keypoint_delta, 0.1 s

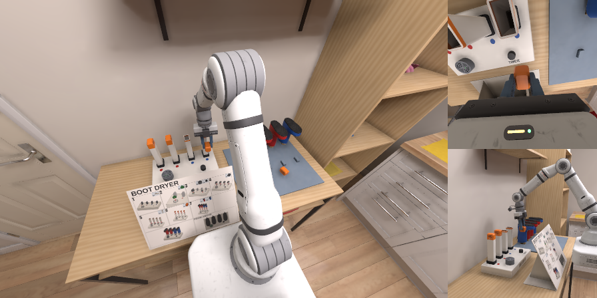R -84 560 546, 4 98 -17, 98 -1 18, 29. Base. Head -17 47. Camera 792, 0 73 68, 100 0 0

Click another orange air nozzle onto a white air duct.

R456478526512500501486501500 B500500500
